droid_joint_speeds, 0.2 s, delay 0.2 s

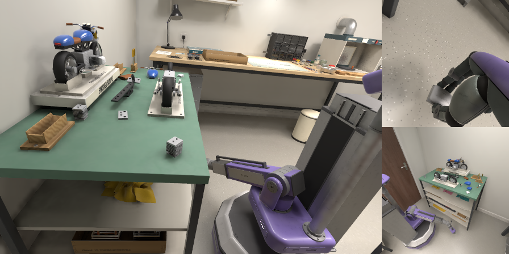R joints 61 60 121 -37 -35 61, 307 -570 88, -1 0 -100, -9 -100 0, 24, tips 14 24 122, 23 63 123, 6 65 123, -8 28 65, -17 31 56. Torso joints 85. Base. Camera 603 656 1201, -11 -87 -48, -99 7 11

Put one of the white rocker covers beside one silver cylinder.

[0.00, 0.03, -0.009, 0.03, -0.02, -0.03, 0.89, 0.000, 0.000, 0.000, 0.000, 0.000, 0.000, 0.000, 0.000, 0.000, 0.000, 0.000, 0.000, 0.000, 0.000, 0.000, 0.076, 0.000, 0.000, 0.00]
